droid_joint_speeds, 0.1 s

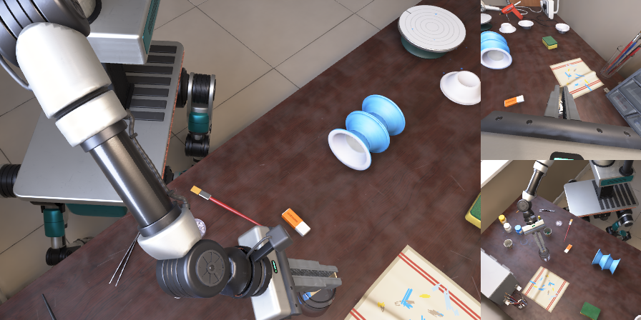R joints -22 68 19 64 46 47 70, 506 534 133, -20 74 -64, 96 26 0, 9. Torso joints 218. Camera 737 397 848, -53 -2 -85, -6 100 1

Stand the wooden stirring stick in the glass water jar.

[0.01, 0.09, 0.01, -0.04, 0.00, -0.02, -0.05, 1.00, 0.000]
